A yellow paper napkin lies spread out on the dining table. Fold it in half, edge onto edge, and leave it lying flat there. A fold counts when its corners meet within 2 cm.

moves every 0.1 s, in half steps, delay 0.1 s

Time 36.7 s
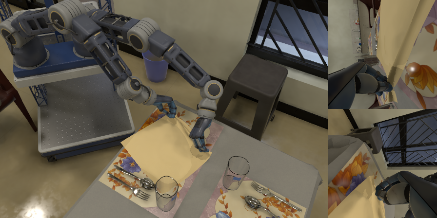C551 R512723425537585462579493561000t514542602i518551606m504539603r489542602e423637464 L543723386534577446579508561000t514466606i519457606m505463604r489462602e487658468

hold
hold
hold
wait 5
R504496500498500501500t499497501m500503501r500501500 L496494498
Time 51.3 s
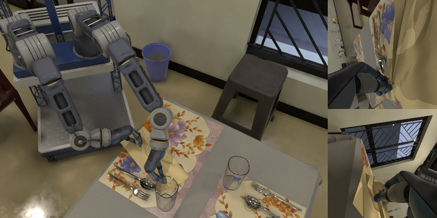C551 R483727396570570488566444550000t510533606i515541605m502541606r489538602e401650432 L505725357549576458578484560000t514466606i519457606m504467602r489462602e460648448

R485498495
R484500493
R487500494
hold
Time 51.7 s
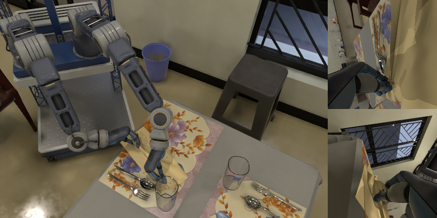C551 R480727395570570488566444550000t510533606i515541605m502541606r489538602e400650431 L505725357549576458578484560000t514466606i519457606m504467602r489462602e460648448

hold
R498498501
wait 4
Rt505522492m501493496r500501500
R498498501t504511496i503497498m501501498r500507501
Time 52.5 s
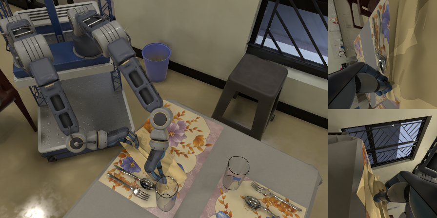C551 R480728394570570488566444550000t510533606i515541605m502541606r489538602e400650431 L505725357549576458578484560000t514466606i519457606m504467602r489462602e460648448

Rt503496499i503509501m500511499r500511501
Rt503489499i502515500m500512500r500516500
Rt502487499i501515500m501513500
Rt500491499i500509500m501507500r500508499
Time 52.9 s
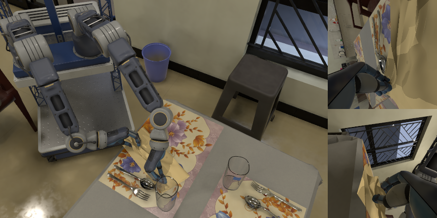C551 R480728394570570488566444550011t513528605i517552605m502551606r489552603e400650431 L505725357549576457578484560000t513464606i519457606m504467602r489462602e460648448

Ri500503500
Rt500499500
R498498501
R497496499498500501500
R495494499496500505500
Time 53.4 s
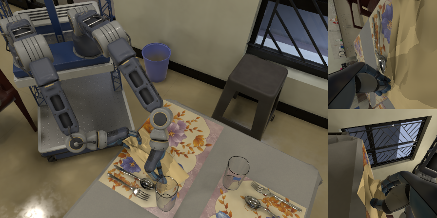C551 R480728394570570488566444550022t513522604i518557605m503557605r489557602e400650431 L505725357549576457578484560000t512463605i520456606m503466603r489462602e460648448

R496490500494500506500
R496484500495500508500
R495476499494500509500
R493468497491500512500
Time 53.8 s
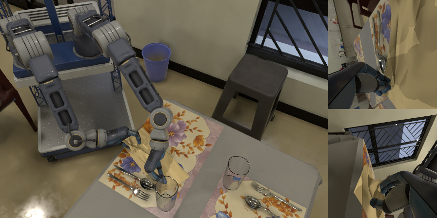C551 R479726393567573485568448552022t513522604i518557605m503557605r489557602e400647432 L505725357549576457578484560000t512463605i520456606m503466603r489462602e460648448

R491464496489500513500
R489464497489500513500
R488470496493500511500
R490478495495500508500
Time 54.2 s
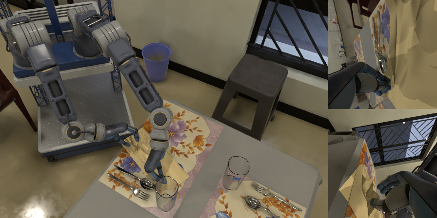C551 R477719392560577480572458556022t513522604i518557605m503557605r489557602e400639437 L505725357549576457578484560000t512463605i520456606m503466603r489462602e460648448

hold
R498496501498500501500
R499498503
hold
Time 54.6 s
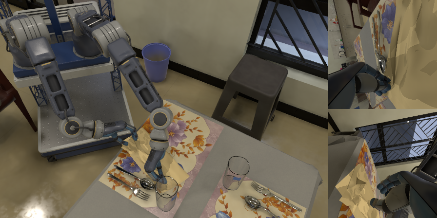C551 R476717391557579478574462556022t513522604i518557605m503557605r489557602e400636438 L505725357549576457578484560000t512463605i520456606m503466603r489462602e460648448

hold
hold
R497498502t500499500i500501500m500501500r500501500
R482504501504500495500t500494500i500506500m500506500r500506500
R468508501507500489500
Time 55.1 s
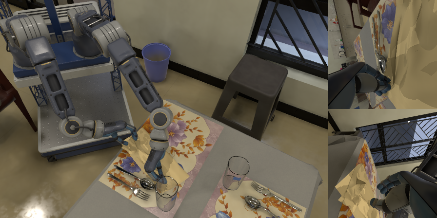C551 R475717392557579478574463557023t513522604i518557605m503557605r489557602e400636438 L505725357549576457578484560000t512463605i520456606m503466603r489462602e460648448

R459518501509500488500i500504500
R458524504511500487500
R465528505509500488500
R477524505506500491500
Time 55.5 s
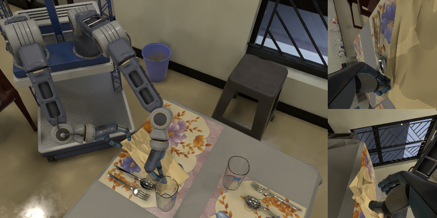C551 R468721392564575483570453554034t512516604i518563605m503562605r489563602e395639434 L505725357549576457578484560000t512463605i520456606m503466603r489462602e460648448

R489514504
R495504503501500497500
hold
R500498500
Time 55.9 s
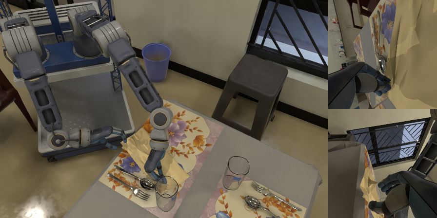C551 R465724392567573485568448552034t512516604i518563605m503562605r489563602e393642431 L505725357549576457578484560000t512463605i520456606m503466603r489462602e460648448

hold
hold
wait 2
R503498501t500505500i500495500m500495500r500495500 Lt504473487i496517492m501501499r500499500
R508498498 Lt502487494i498505497m500494501r499492501
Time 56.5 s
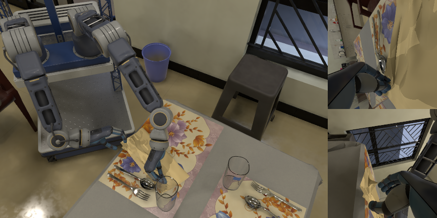C551 R465724392567573485568448552034t512516604i518563605m503562605r489563602e393642431 L505725357549576457578484560000t512463605i520456606m503466603r489462602e460648448

R511496496502500499500t500505500i500495500m500494500r500495500 L498496501t500507499i498493499m499483503r499486501
R510496497t500504500i500495500m500494500r500495500 Lt500514500i499486500m499481503r500486501
R510496497501500497500t500504500i500495500m500494500r500495500 L497492499498500501500t500518500i498488499m500486502r501492499
R510498497501500497500t500504500i500495500m500494500r500495500 L497488502498500504500t500513500i499493500m500491501r501493499
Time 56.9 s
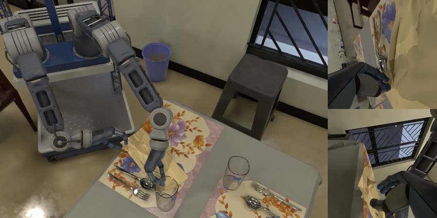C551 R467724391567572486568447552022t513521604i518557605m503556606r489557602e394643431 L505725357549576457578484560004t513467604i518449606m503452605r489450603e460648448

R511498496501500497500t500504500i500495500m500494500r500495500 L498478504495500508500t500505500i499499500m500496500
R511496496501500497500t500504500i500495500m500494500r500495500 L499470505492500510500i500501500m500497500
R511496498t500505500i500495500m500494500r500495500 L502462511490500515500
R510496497502500499500t500505500i500495500m500494500r500495500 L503460517491500520500
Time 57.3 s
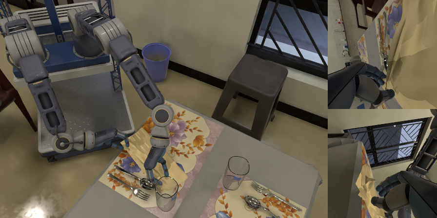C551 R470724390569571486567446551010t513526605i518550605m503548606r489550602e395645430 L505721357545577455579489561023t513479605i517443606m503444605r490443602e461646450

R510496497503500498500t500505500i500494500r500495500 L506464529490500522500
R510498497t500505500i500494500m500497499r500495500 L506468534488500523500
Rt500505500 L504480526493500516500
R501498502499500498500t500505500
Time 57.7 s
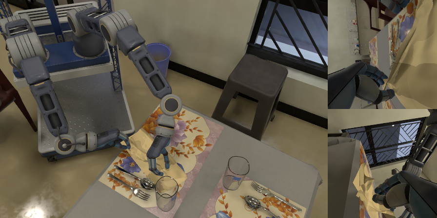C551 R472724389569571488566444550000t513532605i518544606m503542606r489544602e395647430 L506714362533579449579507561023t513478605i517444605m503443605r490443602e467641456

Rt500505498i500496498m500499499
Rt501509497i499493498m500498499 L498498501
Rt500504498i500497499m500499500
hold
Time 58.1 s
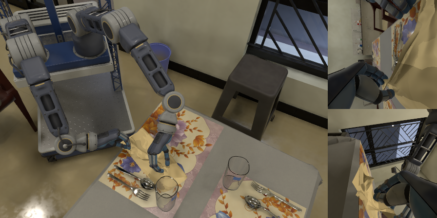C551 R473724389570570487566444551000t512535604i518542605m503541605r489542602e395647430 L506713363531580448579509561023t513478605i517444605m503443605r490443602e467640457

L500498500
hold
L499498503
Ri499497499
hold
L502500499497500502500t500507500i500493500m500493500r500493500
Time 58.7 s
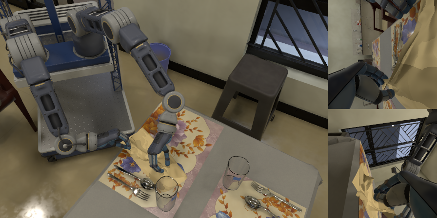C551 R473724389570570487566444551000t512535604i518543606m503541605r489542602e395647430 L506713363531580448579509561023t513478605i517444605m503443605r490443602e468640457

Rt501504499 L510512497490500511500
L517524497486500520500
L517532497483500522500
L510532494483500522500
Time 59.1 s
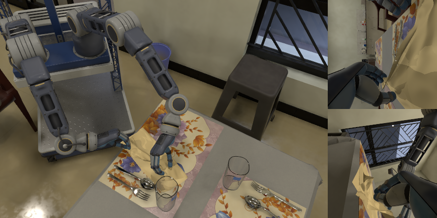C551 R473724389570570487566444551000t512535604i518542606m503541605r489542602e395647430 L508716362525579444578519560035t512484605i517437605m503437605r490436602e472645458

L502532492483500522500
L494528490485500521500
L492520491487500517500
L491512494490500511500
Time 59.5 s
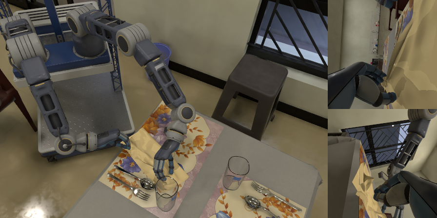C551 R473724389570570487566444551000t512535604i518543606m503541605r489542602e395647430 L508723360513574434573538557036t512485605i517437605m503436605r490436602e479657459

L493512497494500506500
L497512499
L498510501
L498506501
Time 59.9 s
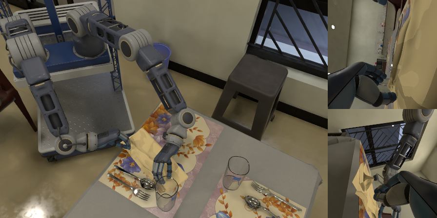C551 R473724389570570487566444551000t512535604i518543606m503541605r489542602e395647430 L507727358509572431571545555036t512485605i517437605m503436605r490436602e480663459

hold
hold
hold
hold
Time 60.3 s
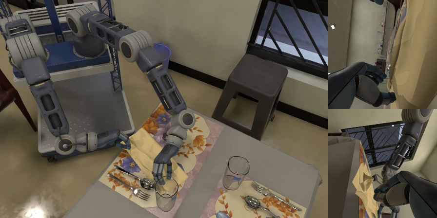C551 R473724389570570487566444551000t512535604i518543606m503541605r489542602e395647430 L507728358509572431571545555036t512485605i517437605m503436605r490436602e480663459

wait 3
R501498502 Lt500498500i500501500m500501500r500501500
R509504499 L498488504t500494500i500505500m500505500r500505500e496492498
R517512497 L496476509e493476500
R515518498 L494464520502500496500t500495500i500505500m500505500r500505500
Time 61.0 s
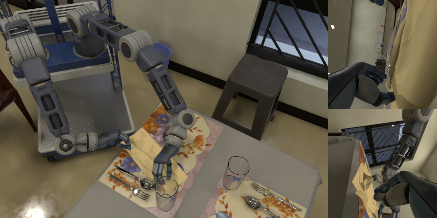C551 R473724389570570487566444551000t512535604i518543606m503541605r489542602e396648429 L507727359509572431571544555033t512483605i517438605m503438605r490437602e480662459

R508520502 L487462536506502494500t500495500i500505500m500505500r500505500
R502516503 L478464556508502493500t500495500i500505500m500505500r500505500
R499510505 L466474572509502495500t500496500i500505500m500505500r500505500
R495504510t501506498i500494498m500496499r500496500 L457482580509502495500t500495500i500505500m500505500r500505500
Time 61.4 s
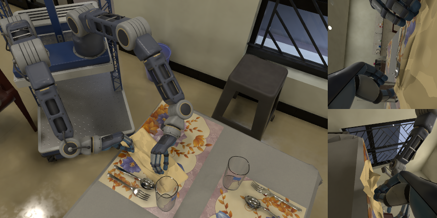C551 R476728389570570487566444551000t512535604i518543606m503541605r489542602e397652429 L504720366511574433573540556019t513476605i517445605m503445605r490444602e478648462

R490502515t502511496i499491497m501495499 L455492581509502495500t500495500i500505500m500505500r500505500
R491498512t502514494i499490496m501495498 L464500564508500498500t500495500i500506500m500505500r500505500e526460562
R495498508 L475500541506500499500t500495500i500506500m500505500r500505500e560492580
R497498507 L485494530t500495500i500506500m500505500r500505500e562506579
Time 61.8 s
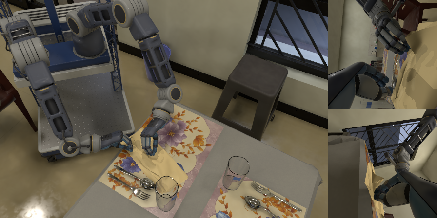C551 R474729391570570487566444551000t512536604i518541605m504539605r489539602e397651429 L495719381513577438574534558008t513471605i517451606m503451605r490450602e478634473

R495498508m500496498 L483494526502502499500t500495500i500505500m500505500r500505500e544508562
R495498508 L482498527503502498500m500501500r500505500e532508549
R497498507 L482500527t500494498i500505498m500502499r500503500e527508545
R495498508 L474504542503502498500t501488496i499508497m500504498e536514560
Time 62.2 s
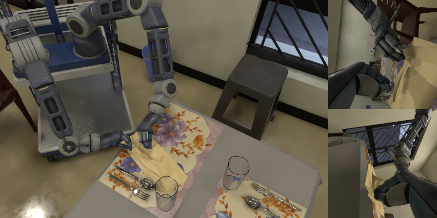C551 R474729392570570487566444551000t512537603i519541605m504539605r489538602e397650429 L492718387514578439575532558000t513466605i518456606m503456606r489456602e488635487

R493498511 L464508557507502496500t501487495i499509497m500505498e541520576
R495500510 L462508558t501496499i500504499m500501500e537524573
R497502507 L467508546503500498500e530526557
R498504504 L476514531t501497499i500502499m500501500e524528537
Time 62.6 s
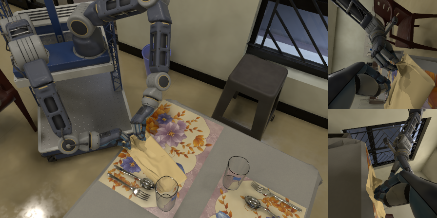C551 R473730394570570487566444551000t512537603i519541605m504539605r489538602e396649429 L485720397515580442576528559000t512464604i518458606m503458605r490458602e496639502

L487518517t501497499e519530519
R498500501 L495512508e511524507
hold
L498500501
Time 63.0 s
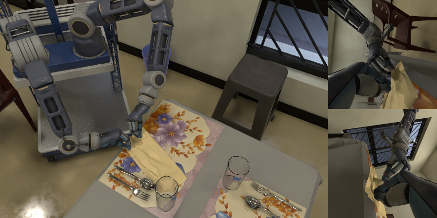C551 R473731394570570487566444551000t512537603i519541605m504539605r489538602e396649429 L482723402515580443576527559000t512466605i518459605m503458605r490458602e500644508

hold
hold
hold
Lt501496498i501500500
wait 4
Li499500500
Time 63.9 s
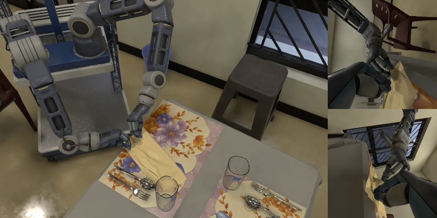C551 R473730394570570487566444551000t512537603i519541605m504539605r489538602e396649429 L482724402515581443576527559000t512466604i519459605m503458605r490458602e500645508

R498500501 L501510502
R498502501 L502522503e514534503
L502526503t500496499e515536505
L502520503e511530503
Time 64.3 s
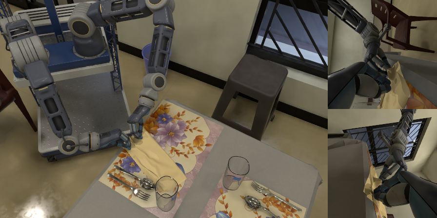C551 R473731394570570487566444551000t512537603i519541605m504539605r489538602e396650429 L482727402515581443576528559000t512465604i518458605m503458605r490458602e502648509

L502512503e507520503
L505506504e505514504
L507502508t501491497i500505498m500502499r500504500e502506503
L509498511t502485494i499508496m501503498e501502506
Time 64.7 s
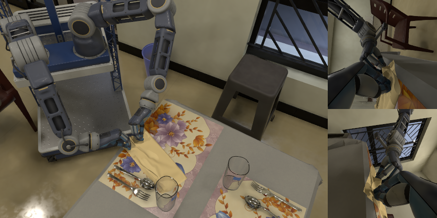C551 R473731394570570487566444551000t512537603i519541605m504539605r489538602e396650429 L483730402515581443576527559000t511465604i518458605m503458605r490458602e503652510

L510498513e502500511
L511498514i499507497e502502511
L511498514e501500513
R501498502 L511498514t504486495e501500509
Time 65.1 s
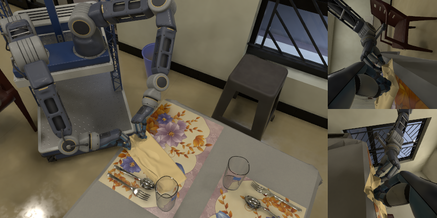C551 R473731394570570487566444551000t512537603i519541605m504539605r489538602e396650429 L486730405515581443576527559000t511463604i518461604m504458605r490462602e504652512

L511498514m500504498e502500511
L513498513e502502511
L511498510e502504511
R498498501 L507498508e501504506
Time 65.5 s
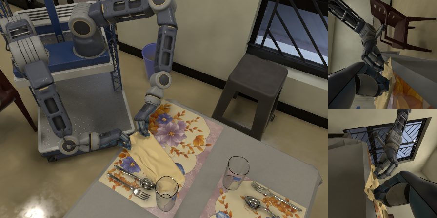C551 R473731394570570487566444551000t512537603i519541605m504539605r489538602e397650429 L488730408515581443576528559000t511463604i519461604m504458605r490462602e504652515

Le501502502
L499498503
hold
hold
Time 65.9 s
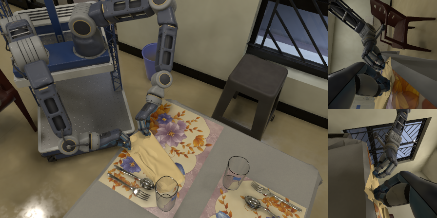C551 R473731394570570487566444551000t512537603i519541605m504539605r489538602e396650429 L489730408515581443576527559000t511463604i519461604m504458605r490462602e504653516

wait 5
Li498506497
hold
hold
hold
Lt503487495
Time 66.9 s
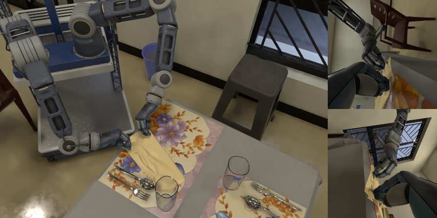C551 R473731394570570487566444551000t512537603i519541605m504539605r489538602e397650429 L489730408515581443576527559000t511462604i518460605m504458605r490462602e504653516

hold
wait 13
L499486498t503489495i498507497m500503498r500499500
L500474496t502500499i499498500m499496500r499492501
L503462482501498497500t502514501i500485501m499485501r499483502e490474487
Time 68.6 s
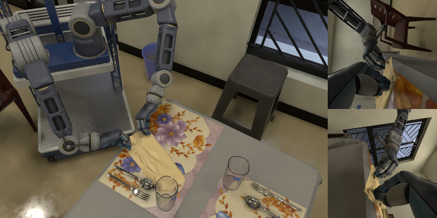C551 R473731394570570487566444551000t512537603i519541605m504539605r489538602e396650429 L489728408515581443576527559000t511462603i518458605m504457605r489461602e504652516

L509456464504494495500t502521501i501483501m500482501r500477501e485466472
L515458440506488491500i500484500m500486500r500484500e476458444
L522466421507484489500r501493498e468458419
L526478407507484489500r501498499e460468403
